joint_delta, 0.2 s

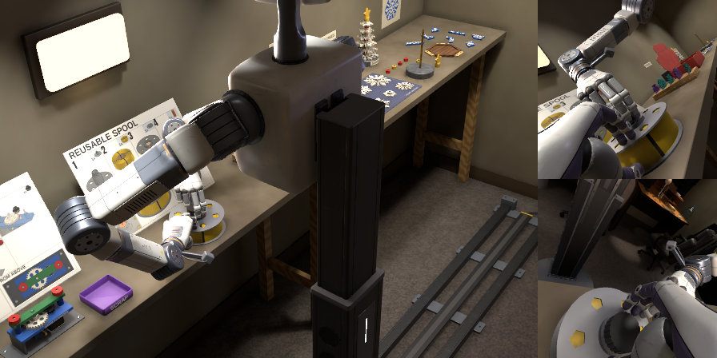R joints 58 17 -87 79 99 -78 -94, 402 7 80, 0 1 -100, -86 50 0, 63, tips 16 8 124, 24 86 125, 6 85 125, -10 40 66, -22 39 59. L joints 49 50 -123 102 -101 -46 148, 353 82 46, 38 -56 -74, -41 61 -68, 31, tips 15 -24 124, 24 -70 126, 7 -70 125, -10 -40 66, -22 -39 60. Torso joints 874. Base. Camera -823 1100 1199, 55 -64 -54, -77 -63 -4

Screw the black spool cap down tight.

R543402438410498355254491t500506500i499496500m500496500r500500500l500500500 L499498499495502504501497t500501501i500500500m499507498r500500500l500500500 B500500500
